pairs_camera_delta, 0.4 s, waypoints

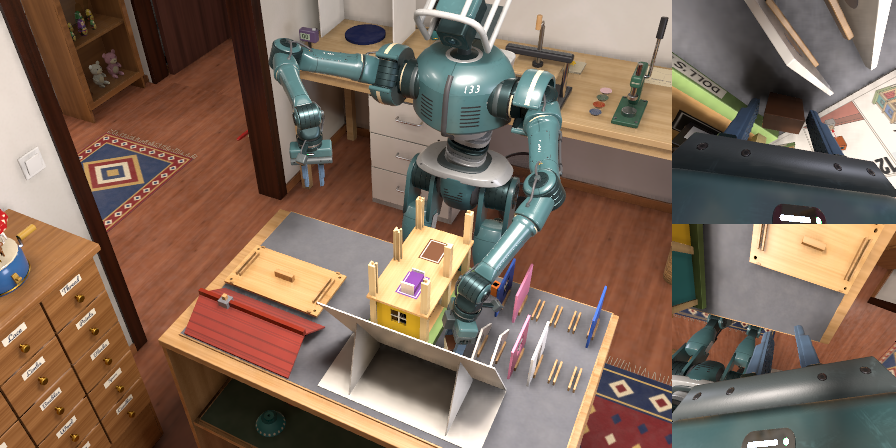R -60 -118 1892, 7 76 65, -100 5 4, 30. L 295 308 1737, -14 76 64, 7 65 -76, 66. Base. Camera 1419, -6 -76 -65

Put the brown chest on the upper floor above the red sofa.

L: position x=+0 y=+0 z=+0 rotation rx=-0.1 ry=+0.0 rz=+0.0 grip=-24 | base forward=+0 left=+0 turn_left=+0.0
